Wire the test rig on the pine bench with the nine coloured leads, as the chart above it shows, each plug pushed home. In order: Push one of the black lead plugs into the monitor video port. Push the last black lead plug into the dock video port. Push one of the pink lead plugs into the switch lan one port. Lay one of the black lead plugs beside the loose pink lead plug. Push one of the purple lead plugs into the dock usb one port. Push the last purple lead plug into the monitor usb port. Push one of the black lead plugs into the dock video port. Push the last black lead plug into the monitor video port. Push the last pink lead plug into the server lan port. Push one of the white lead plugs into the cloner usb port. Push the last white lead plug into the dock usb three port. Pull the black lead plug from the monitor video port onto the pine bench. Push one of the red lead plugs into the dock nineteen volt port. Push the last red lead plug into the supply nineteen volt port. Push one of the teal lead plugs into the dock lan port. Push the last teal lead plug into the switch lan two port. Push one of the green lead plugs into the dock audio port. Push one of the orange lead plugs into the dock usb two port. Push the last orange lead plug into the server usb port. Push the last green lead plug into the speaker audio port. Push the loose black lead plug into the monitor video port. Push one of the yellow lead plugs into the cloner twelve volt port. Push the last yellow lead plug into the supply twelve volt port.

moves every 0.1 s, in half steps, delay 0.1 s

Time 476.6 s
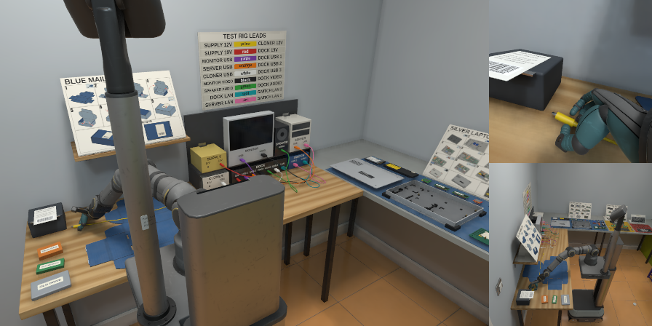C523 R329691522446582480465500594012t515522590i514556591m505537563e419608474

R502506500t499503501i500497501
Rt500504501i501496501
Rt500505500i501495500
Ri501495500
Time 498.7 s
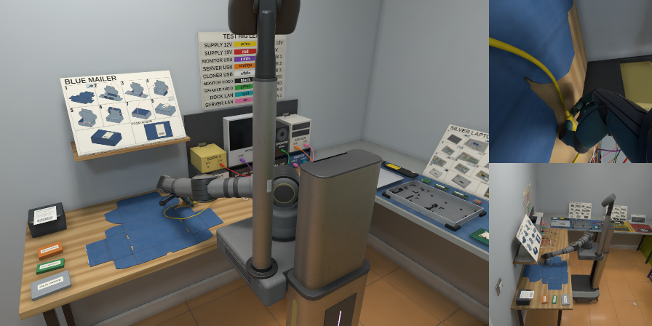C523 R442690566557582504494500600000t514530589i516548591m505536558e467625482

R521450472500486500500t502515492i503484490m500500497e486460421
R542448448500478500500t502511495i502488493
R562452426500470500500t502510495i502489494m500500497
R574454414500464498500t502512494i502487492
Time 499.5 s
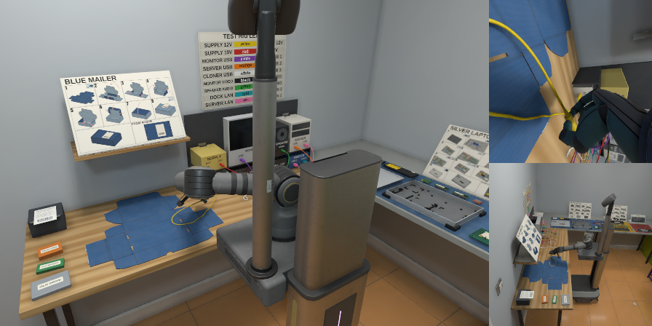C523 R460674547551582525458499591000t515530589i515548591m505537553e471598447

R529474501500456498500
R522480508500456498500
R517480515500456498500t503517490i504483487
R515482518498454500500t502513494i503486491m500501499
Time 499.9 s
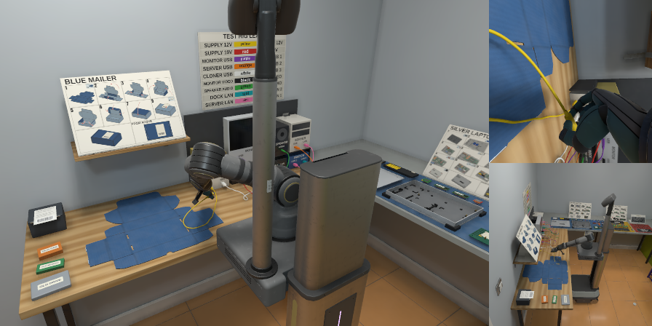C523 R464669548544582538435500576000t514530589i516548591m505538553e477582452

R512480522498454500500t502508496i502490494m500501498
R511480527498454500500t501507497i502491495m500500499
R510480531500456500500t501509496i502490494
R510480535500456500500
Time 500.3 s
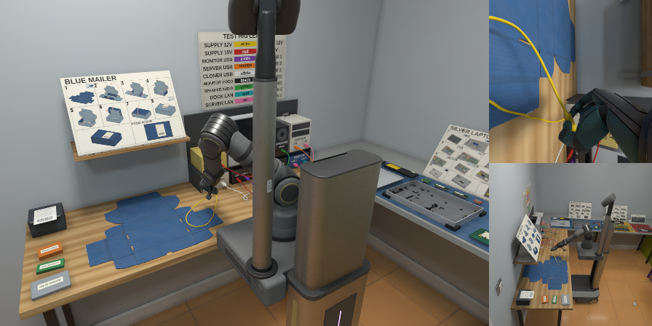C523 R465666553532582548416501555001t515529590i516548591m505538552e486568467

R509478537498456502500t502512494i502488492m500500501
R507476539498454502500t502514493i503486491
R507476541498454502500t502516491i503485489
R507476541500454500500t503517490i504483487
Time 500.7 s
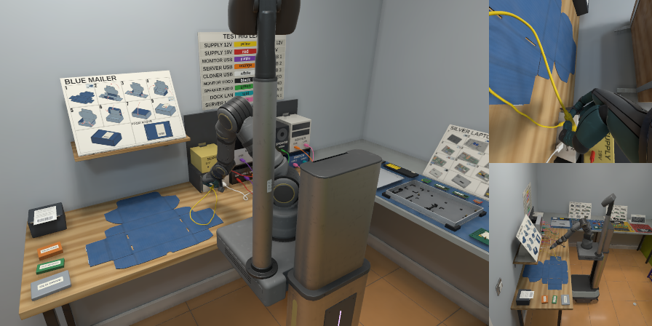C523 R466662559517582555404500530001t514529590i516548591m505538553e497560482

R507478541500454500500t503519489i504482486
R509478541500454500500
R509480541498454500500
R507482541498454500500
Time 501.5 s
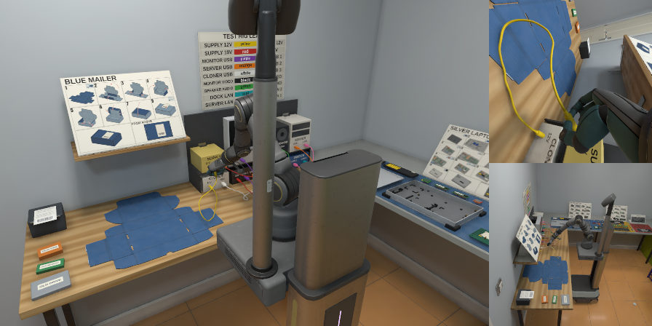C523 R466656574485582555403500474000t514530589i516548591m505538553e504564500

R489504553500460500500
R486508547500466500500
R487506541500474500500
R486506535500482500500
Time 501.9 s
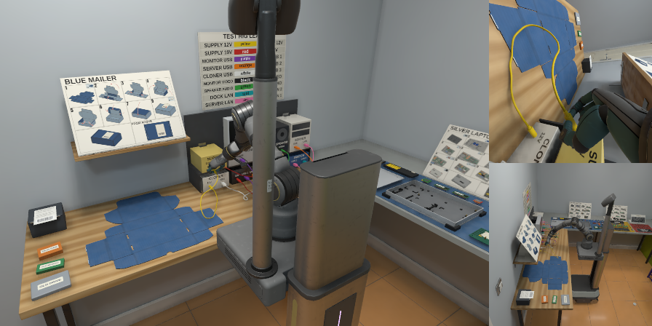C523 R464657583474582550411500454000t514530589i516548591m505538553e502572509

R486504535t503517490i504483487
R483506531500496500500t503515492i504484489
R485504529t502513493i503486490
R487502521t502508496i502490493m500500499
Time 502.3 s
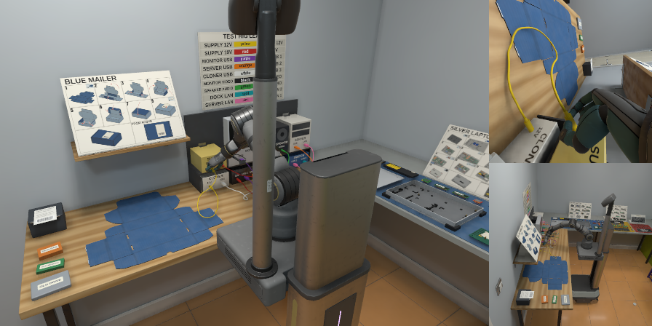C523 R461658588472583549414500450001t514530590i515548591m505538553e501578514

R494500513t502507497i502491494
hold
hold
hold
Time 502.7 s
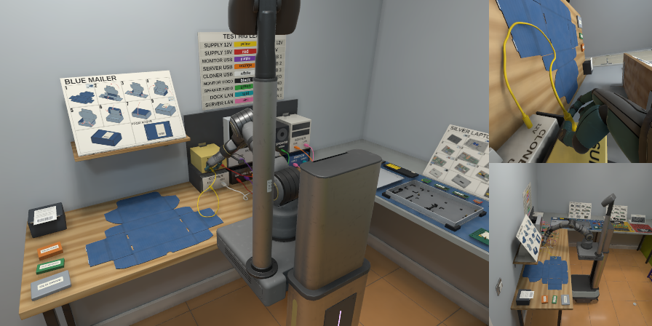C523 R460658590472582549413500450001t515529590i516547591m505538552e501579515

R500498500500500502500
hold
hold
hold
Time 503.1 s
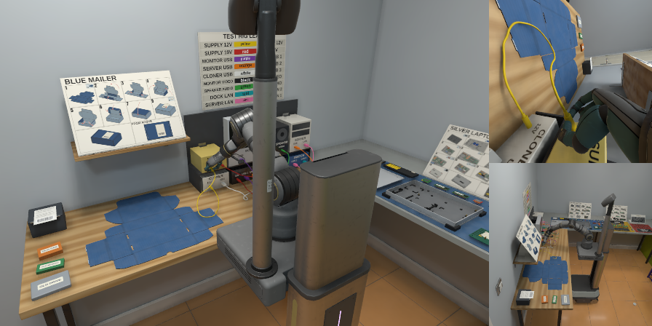C523 R460658590471582549413500450002t515529590i516547591m505538552e501579515

R500500502498498498500
R499502504495498497500
R497504507491500494500
R495506507488500492500
R495506507486500492500
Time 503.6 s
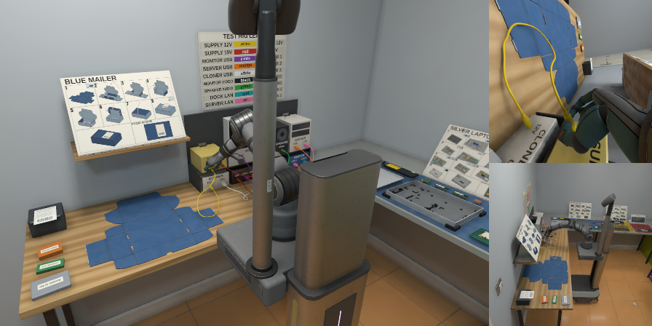C523 R460659590473584546414500449002t515529590i516547591m505538552e500581516

R497504507489500494500
R499502506491500495500
R499502504493500497500
hold
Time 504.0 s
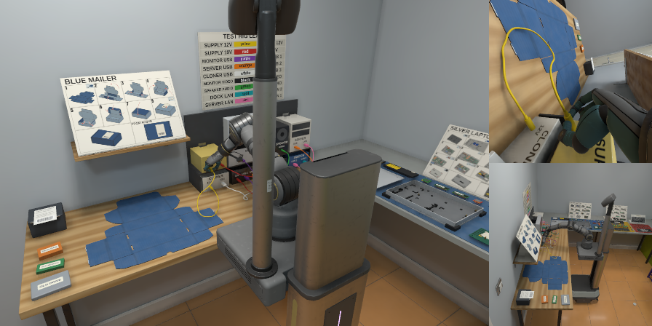C523 R459660591476588540414500449002t515529590i516547591m505538552e500585518

hold
hold
R500496502
R499494506
R497494509
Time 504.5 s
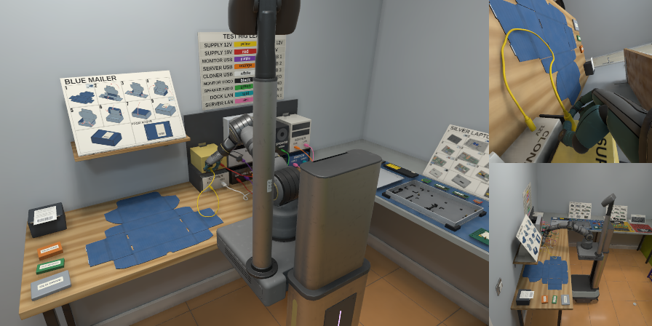C523 R459660592476589539414499449002t515529590i516547591m505538552e500585518

R495496509502500500500
R497498507504500501500
R497498507507500503500
R499498506509500505500t501509496i502490493m500500501
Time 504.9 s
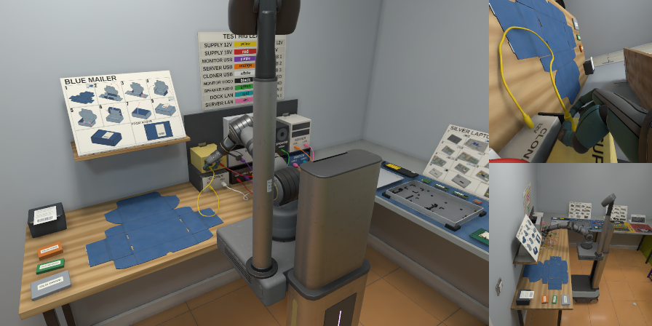C523 R458659593476588540414500449002t515529590i516548591m505538552e500586518

R499496506509500506500t501512495i502488492
R499496506509500506500t501514494i503486491
R499496506509500505500t502516492i504484489
Rt502517491i504483487
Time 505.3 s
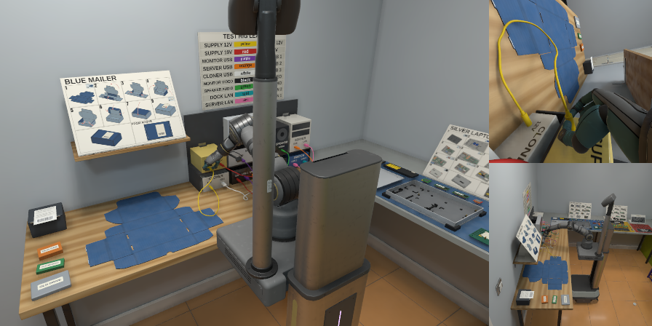C523 R458659593473585545414500449001t515529590i516548591m505538553e500584518

Rt502519489i505481485
hold
hold
hold
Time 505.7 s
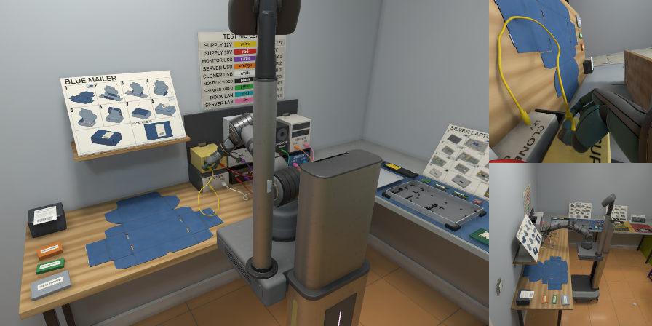C523 R458659593473584546414500449001t516529590i515548591m505538553e500584518

R501498506500500502500
R501498508500496502500
R500498510500492502500
R500496512500490500500
R499496514502488500500
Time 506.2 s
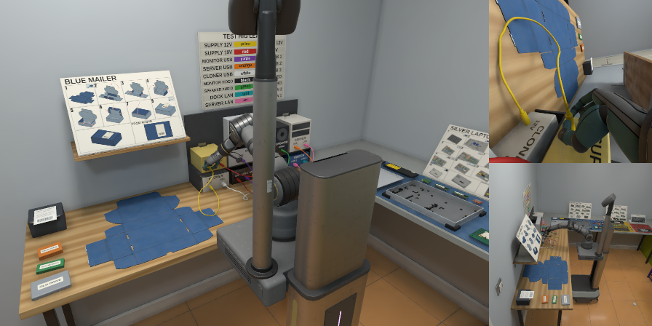C523 R458659594471584545416500446001t516530590i515548591m505538553e501586519

R497496517502488500500
R497498517502488502500
R495498517500490502500t500517491
R495498517500492502500
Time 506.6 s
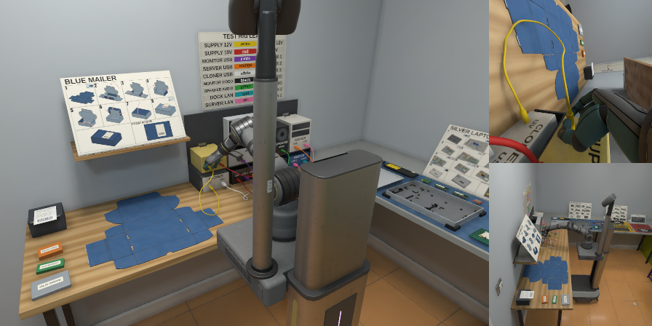C523 R457659594468584543420500440000t518531589i515548591m505538553e501589521

R493496519500492500500
R493496519t500517490i505481487
R493496518500496500500
hold
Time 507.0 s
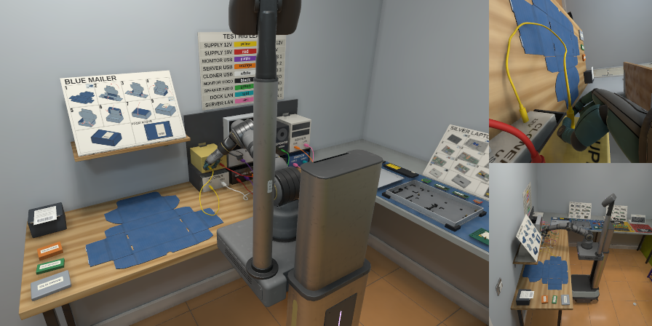C523 R457659595466584541423500436000t519532588i515548591m505538553e502592523

hold
hold
R496498513500498500500
hold
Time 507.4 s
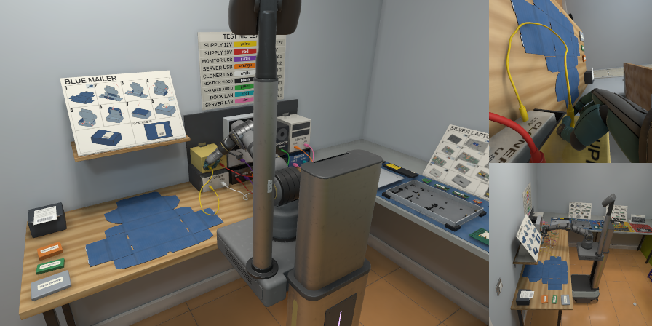C523 R457659596465584541423500436000t520533587i515548592m505538553e502592523

R496498513500496502500
R496496511502494502500
R499488506502494502500t498515491i504482487
R501488506500494500500t498515490
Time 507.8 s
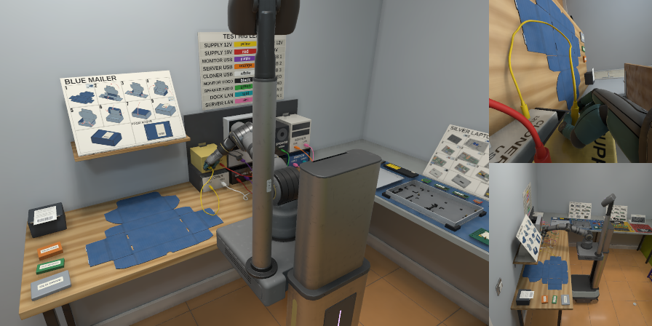C523 R456660597464584540426500433000t520537587i516543589m505538553e502595524

Rt498516489
Rt498516488i504482486
Rt498516488i504482486
hold
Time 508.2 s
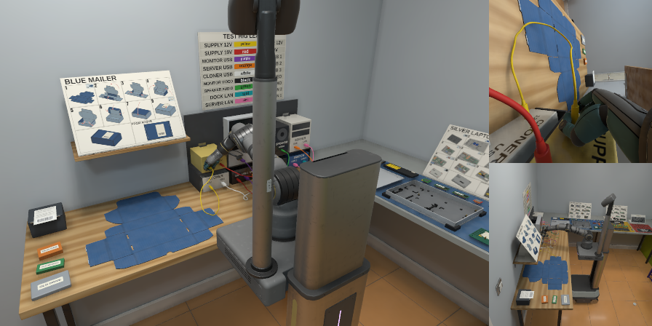C523 R456660597463584539427500432000t521539588i516542590m505538553e503596525

hold
Rt495508495i503489493m500500501
R503488504502498502500t494504498i502493496m500499502
R501490506502496502500t493503498i501493496m500499503
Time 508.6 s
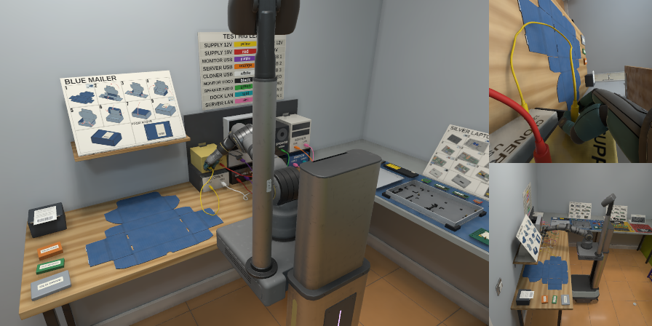C523 R456660597463584539427500432000t523540588i516541591m506538553e503596525

R501492506500494500500t493503498i501494496m500499503
R499492506
R499492506500496500500i501493495m500500502
Rt494508495i501491493
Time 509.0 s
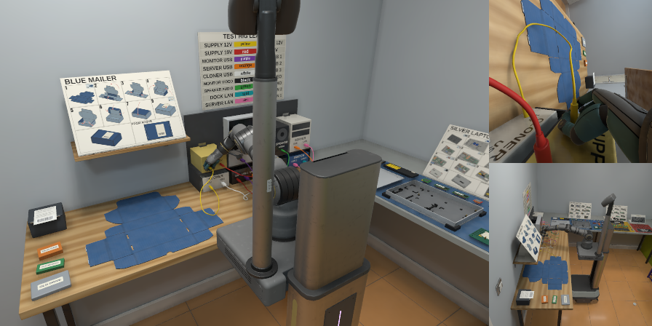C523 R455660598462584538429500430000t522538590i517542592m505537556e504599526

Rt494509494i501490493
R500492502
Rt495508494i502491493
Rt495507495
R500492502t495508494
R503492495t495509493i502489492m500500499
R508492488t496510493
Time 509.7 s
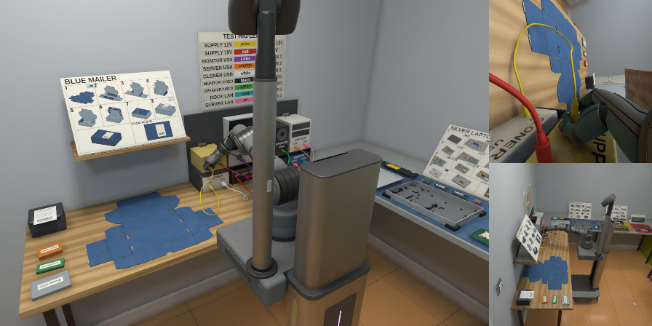C523 R456660598462584538429500429000t521538590i516542592m506537557e504599526

R513492481
R516492477t495509494
R516492475t495508494i502490493
R514494475
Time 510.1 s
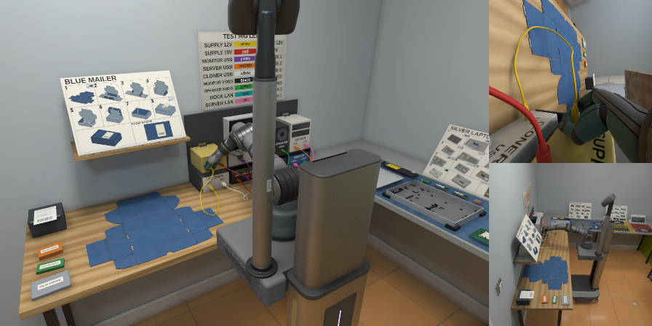C523 R457660595462584539429500429000t522538590i516542592m506537556e503593524

R514496477
R513498481
R510498488
hold
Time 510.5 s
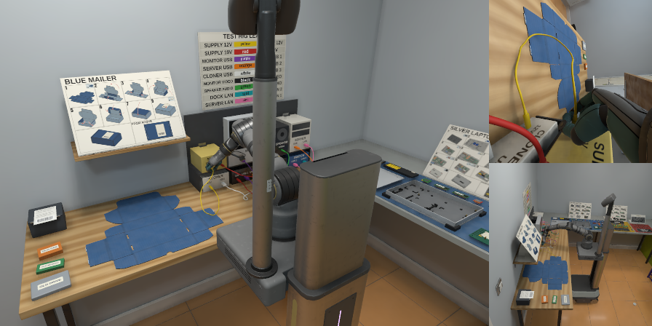C523 R460660591461584539429500429000t521538590i516542592m506537556e502589522

Rt495509493i502489492
Rt495508494i502490493m500500499
Rt495505495i501493494m500500498
Rt495503497i501495496
Rt495501497i500497497m500500498
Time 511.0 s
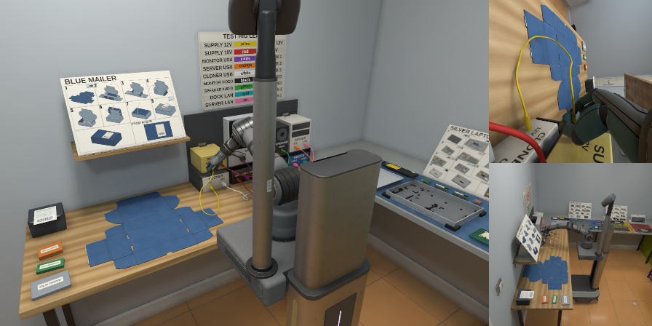C523 R460660591462584538429500429000t522537590i517542591m506537555e502589522

Rt494499499i499500499m500500498
Rt496497500i499502500
Rt496493501i499506501m500500502
Rt496488501i498512501m500500504
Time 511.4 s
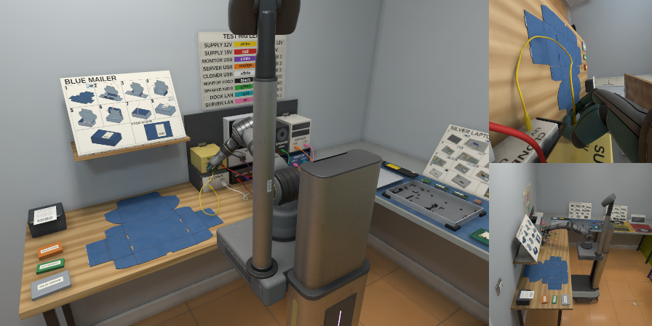C523 R460660591462584538429500429000t518534590i516545592m506537553e502589522

Rt497486501i498514501m500500508
Rt498490500i499510500m500500508
Rt499495500m500500505
Rt499499500i500500499
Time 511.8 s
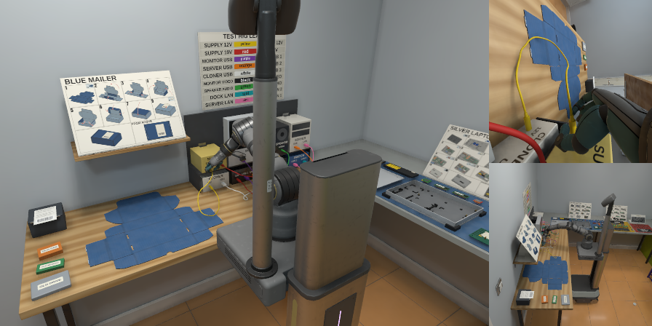C523 R460660591462584538429500429014t515521590i514558592m506537562e502589522

hold
Rt500501500
Rt500501500i500499500
hold
Rt500501500i500499500
hold
R500498500500504500500
R498498502502510502500
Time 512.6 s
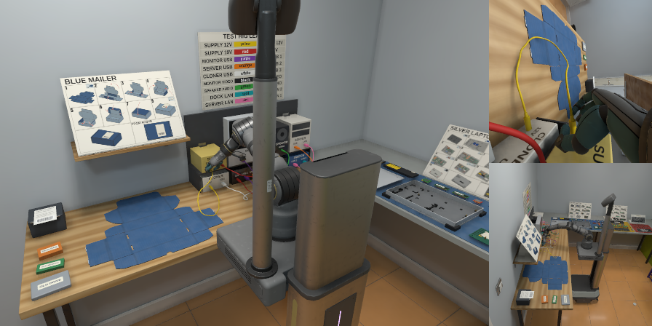C523 R460660591462584538429500429012t515522590i514556592m506537562e502589521

R496498503502516502500
R492496503502520502500
R491496504502524502500
R491494506503526504500
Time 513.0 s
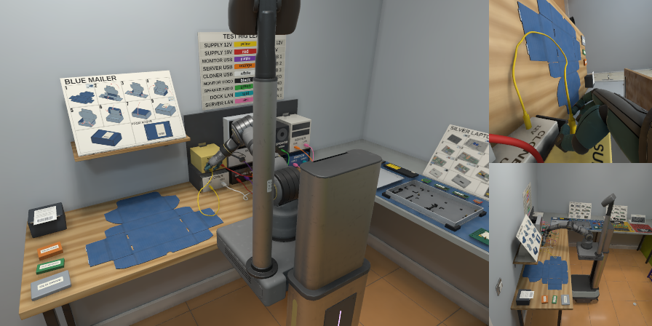C523 R459659591465583543423500436012t515522590i514556592m506537562e501585519

R492498503502522502500
R494498503502518502500
R496498503502512502500
R498498502502508502500
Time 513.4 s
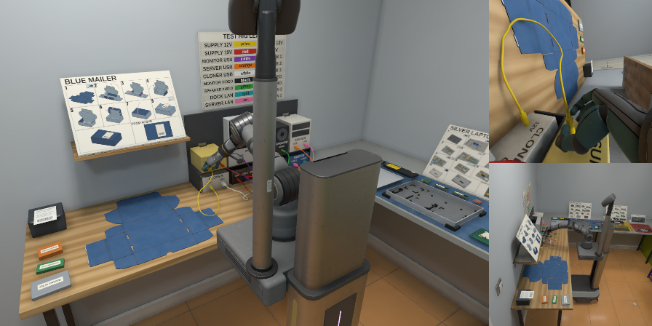C523 R458659592470582549415500447012t515522590i514556592m506537562e500582517

R500498502500504500500
hold
hold
Rt500503500i501496500
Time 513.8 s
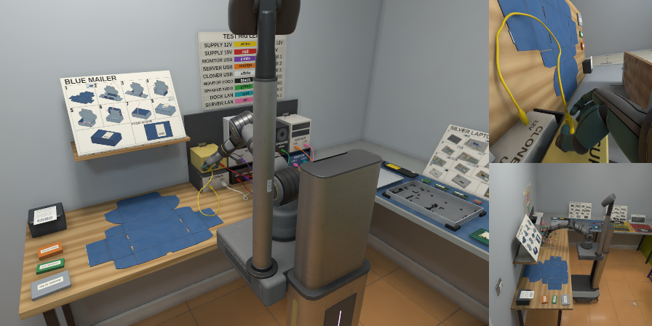C523 R457659593471582550414500449012t515522590i514556592m506537562e500582516

Rt500504500i501495500
Rt500504500
Rt500503500i500495500
Rt500502500i500495500
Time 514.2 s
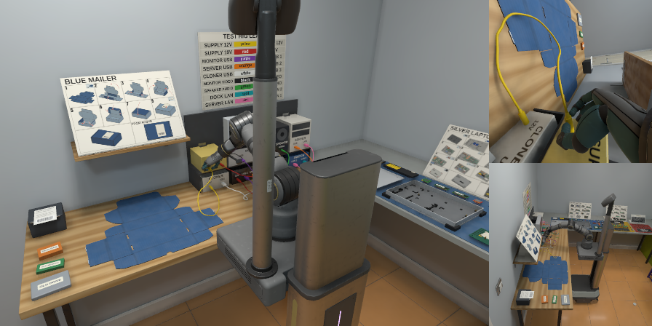C523 R457659593471582550414500449006t515526590i515552592m506537562e500582516

Rt500502500i500495500
Rt500498500
Rt500503498i501496497
Rt501511494i502490493m500500498
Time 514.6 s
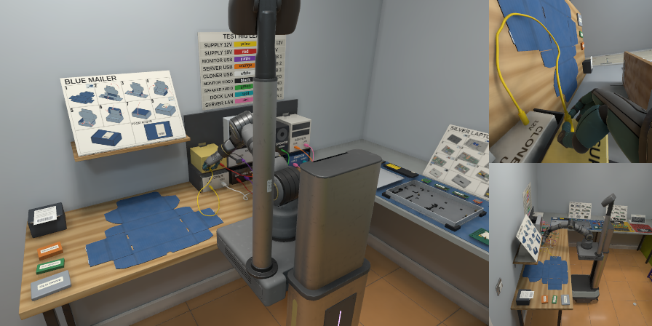C523 R457659593471582550414500449004t515526591i515548592m506537562e500582516

Rt502518490i503485489m500500497
hold
Rt502519489i504484489m500500497
Rt501514493i502487493m500500497
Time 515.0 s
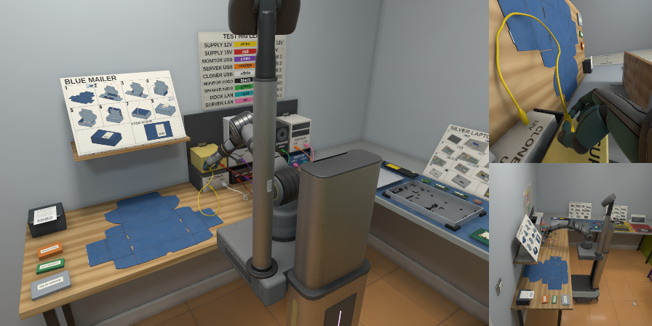C523 R458659593471582550414500449002t515527590i516547591m506537559e500582516

Rt500510496i501491496
Rt501509496i502492496m500500497
Rt501509495
R500500500m500500498
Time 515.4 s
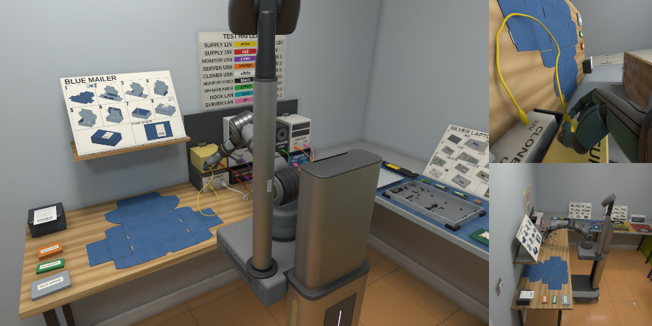C523 R458659593471582550414500449002t515527591i517547592m506537556e500582516

Rt500510495i500492495m500500498
Rt500511494i499491494
Rt501513493i500489493m500501498
Rt501514492i501488492
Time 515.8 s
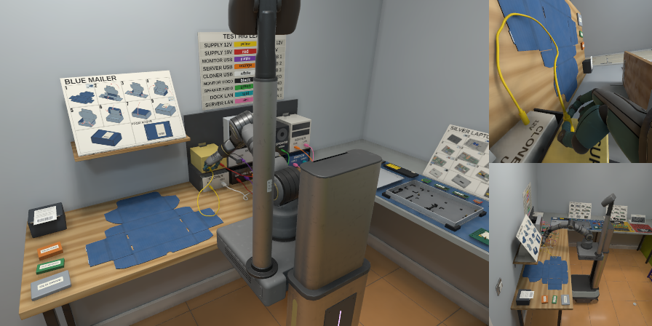C523 R458659592471582549414500449002t515527591i516547592m506537554e500582516

Rt501512494i502490494
Rt501509496i501492496
Rt501511495i501491495
Rt501512494i500490494
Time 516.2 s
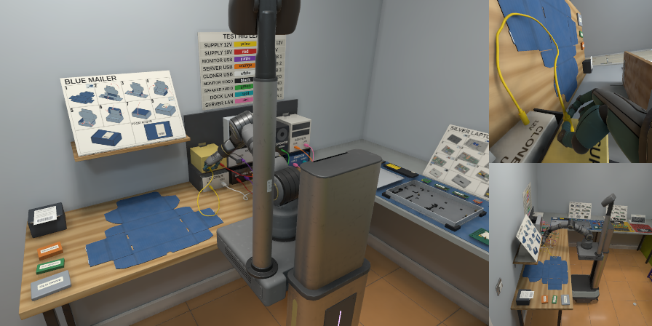C523 R458659593471582550414500449003t515527591i517547592m506538552e500582516

Rt501513493i500490493
Rt501515492i497489493
Rt501517490i498488491
Rt502518489i500486490
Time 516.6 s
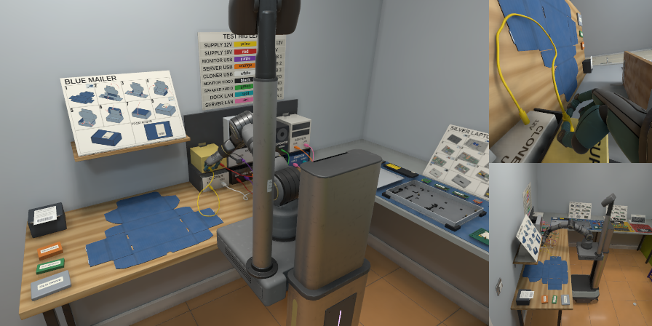C523 R458659592471582550414500449003t515527591i518546592m506538552e500582516

Rt502519488i502485489
Rt502517490i502487491
Rt501513493i501491494
Rt501510495i501493496
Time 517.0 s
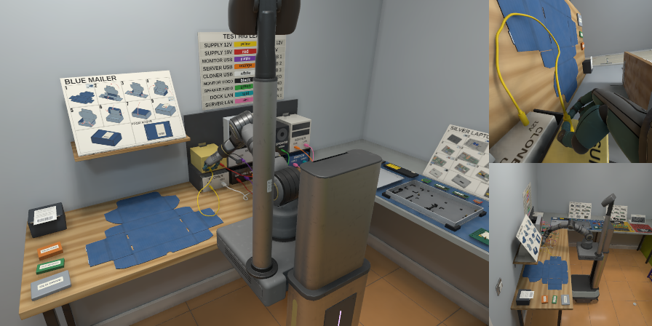C523 R457659592471582550414500449002t516527591i516546592m506538552e500582516

hold
Rt501512493i499491494
hold
hold
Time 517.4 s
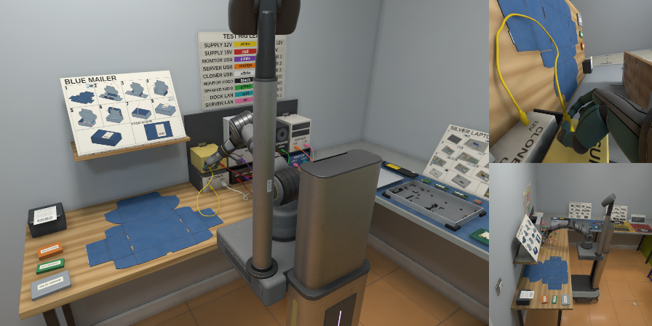C523 R457659592471582549414500449003t516527591i515547592m506538552e500582516

hold
hold
hold
hold
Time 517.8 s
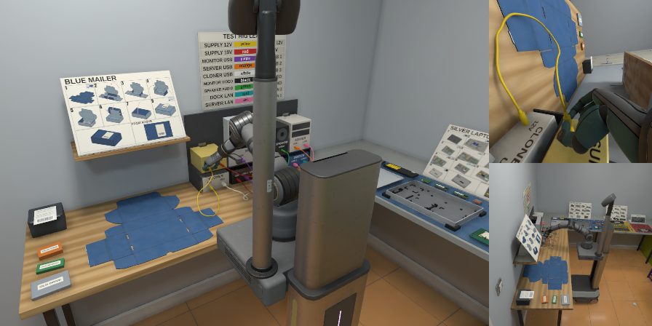C523 R457659592471582550414500449002t516527590i516547591m506538552e500582516

hold
R501498506
R499498508
R497498509t501513493
Rt500515492i502488493
Rt500516491i503486491
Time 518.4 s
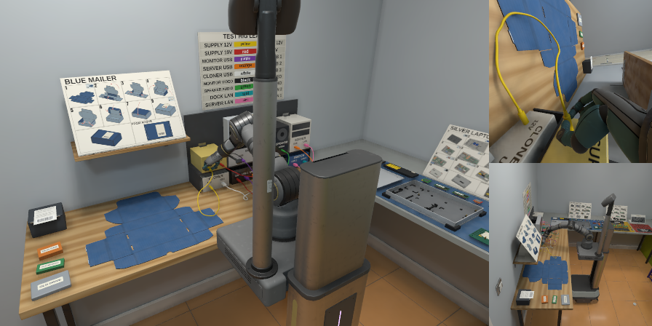C523 R457659593471582549414500449002t518528590i516547592m506538552e500583517

Rt500518490i503484490
Rt500518489i503483488
hold
Rt500520488i504482487
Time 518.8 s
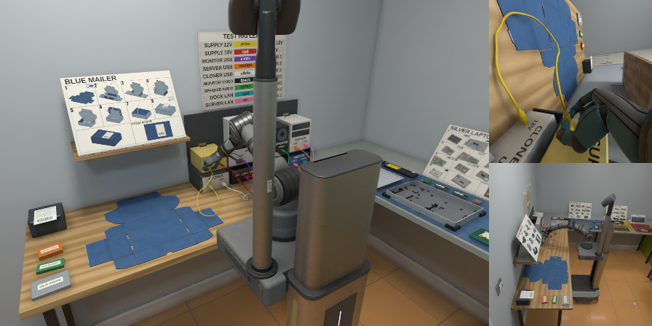C523 R457659593471582549414500449002t518528590i516547592m506538552e500583517

R501498506t500521487i504481486
R501498506500496502500
R499498508500492502500t500521486
R500498510500488500500
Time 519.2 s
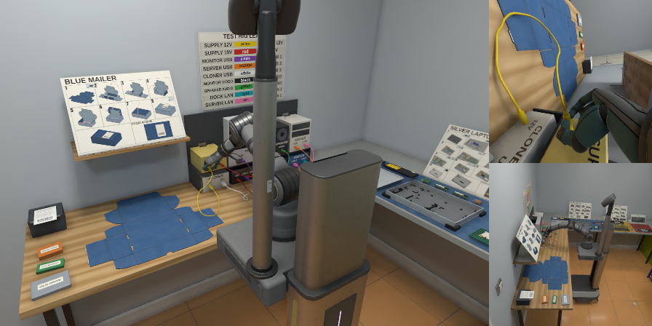C523 R457658593469582549415500448002t518528591i516547592m506538552e500583517

R496496513500486500500
R497496517500486500500
R495496517500486500500
R495496517502488500500
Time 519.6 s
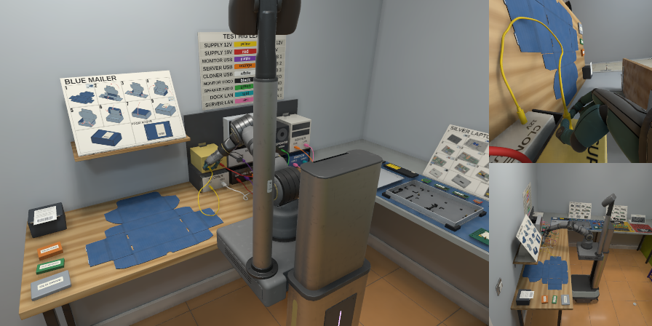C523 R457658594466582546420500441001t520529590i516547592m506538552e501586520

R493498518502490500500
R493498518502492502500
R495500515500492502500t496519486i504481485
R494498513
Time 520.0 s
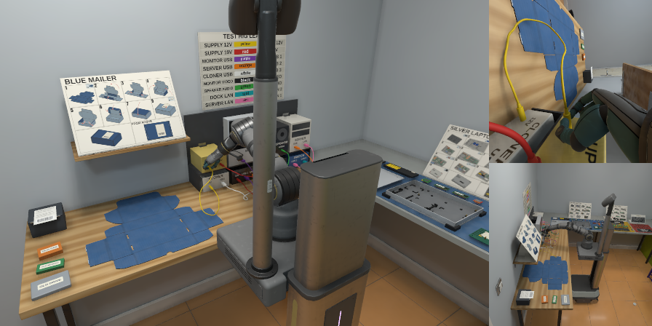C523 R456658595463582544423500436001t521529590i516547592m506538552e502589522

R492498514500496500500t497519487
hold
hold
R494498511
